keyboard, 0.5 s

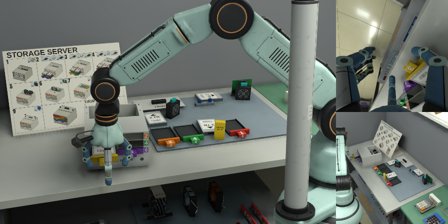R -151 676 1064, -2 100 5, -16 -5 99, 96, tips 0 -56 146, 49 28 147, -48 28 147. Base. Camera 763, 1 43 90, 100 -2 0

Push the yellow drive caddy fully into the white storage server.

> d34 f2 w9 e7
